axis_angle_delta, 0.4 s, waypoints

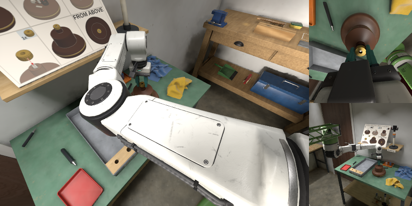R 905 -107 169, 0 0 -100, -71 -70 0, 33. Base. Head -40 53. Camera 499 148 632, 46 -38 -80, -64 -77 0

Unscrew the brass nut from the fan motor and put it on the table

position: 0.1 0.0 0.1; rotation: 0.00 0.00 1.00 48.5; gripper: 1.5
